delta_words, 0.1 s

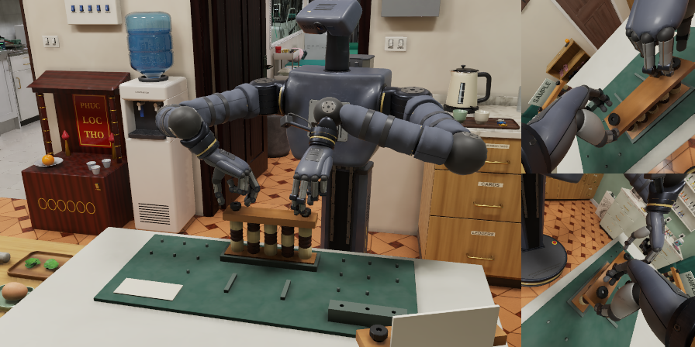R -68 468 1092, 0 100 0, 100 0 2, 45, tips 18 15 125, 24 74 125, 6 76 125, -10 40 64, -21 39 59. L 96 466 1053, 0 100 0, 43 0 90, 44, tips 14 -18 124, 24 -80 125, 6 -75 125, -10 -40 66, -21 -39 60. Base. Camera 630, -1 35 94, 100 2 0

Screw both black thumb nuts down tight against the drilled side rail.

R left 5 up 20 away 5 cw 5 close 4t497504500i500500500m500499500r500500502l500500500 L right 20 up 28 away 1 tipaway 0 close 2t501500500i500505501m500500500r500500500l500500500 B500500500
